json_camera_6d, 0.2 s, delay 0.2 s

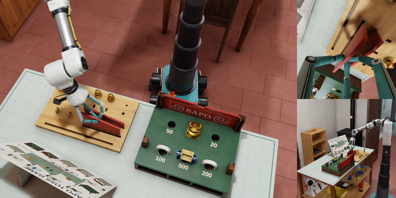R -211 82 1261, 34 59 73, 31 -81 51, 2, tips 0 -11 199, 3 4 199, -4 4 198. Base. Camera 1241, 2 -53 -85
{"arm": {"position": [-0.211, 0.082, 1.261], "rotation": [-0.890, -0.055, 0.453, 0.307, -0.806, 0.506], "gripper": 0.002, "thumb": [0.000, -0.011, 0.199], "index": [0.003, 0.004, 0.199], "middle": [-0.004, 0.004, 0.198]}, "base": [0.000, 0.000, 0.000]}

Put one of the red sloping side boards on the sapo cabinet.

{"arm": {"position": [-0.191, 0.044, 1.200], "rotation": [-0.854, -0.131, 0.503, 0.406, -0.773, 0.488], "gripper": 0.028, "thumb": [0.000, 0.012, 0.190], "index": [-0.023, -0.013, 0.184], "middle": [0.020, -0.012, 0.185]}, "base": [0.000, 0.000, 0.000]}
